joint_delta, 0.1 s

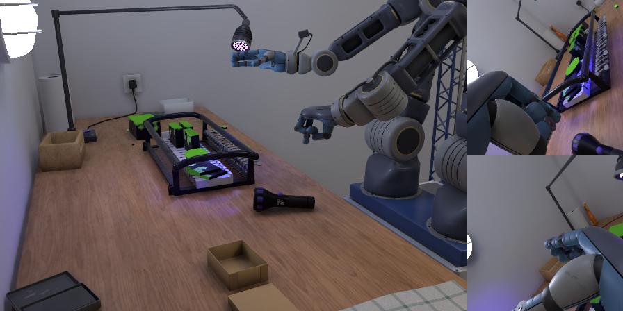R joints -1 -25 -33 146 -12 -36 79, 549 -326 331, 97 23 -5, 23 -97 12, 81, tips 13 -10 103, 18 89 104, 3 90 105, -11 90 102. L joints -4 -10 -2 143 -90 -49 54, 510 -35 173, 23 -39 -89, -44 77 -46, 0, tips 18 -37 67, 15 -40 105, 5 -37 63, -8 -34 56. Torso joints 464. Camera 990 904 466, -30 -91 -29, -95 32 -4

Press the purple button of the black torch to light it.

done
